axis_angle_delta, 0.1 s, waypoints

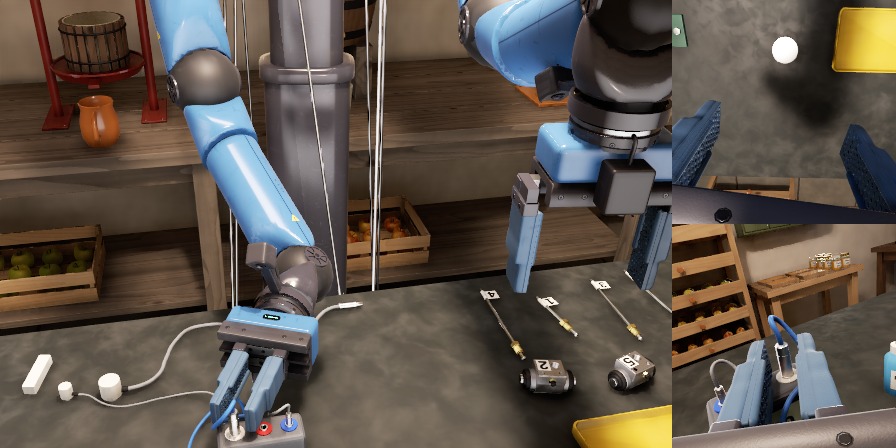R 674 -78 157, 96 -28 0, -28 -96 0, 23. L 683 216 312, 0 0 -100, 0 100 0, 94. Camera 1141 -13 633, -86 5 -51, 5 100 1

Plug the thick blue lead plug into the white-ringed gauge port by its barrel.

right position: -3.2 1.0 1.8; rotation: 0.04 1.00 -0.03 0.4
left position: 0.0 0.0 0.0
